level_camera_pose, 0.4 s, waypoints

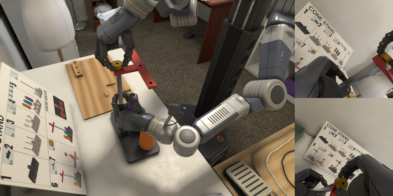R -71 310 421, 0 100 0, -95 0 -31, 22, tips 15 26 124, 24 62 125, 7 64 126, -10 40 60, -21 39 54. L -69 432 419, -39 0 92, 92 -1 39, 1, tips 15 -36 124, 16 -58 125, 7 -45 63, -10 -43 56, -22 -42 51. Base. Camera 663, 2 72 69, 100 -3 0
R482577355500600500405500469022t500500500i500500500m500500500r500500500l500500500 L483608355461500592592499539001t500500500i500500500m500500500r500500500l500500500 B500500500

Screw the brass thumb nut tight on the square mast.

R482577355500600500408500461027t500497500i500503500m500503500r500500501l500500501 L483609355461501592592499539000t498470486i506530485m500501501r500501500
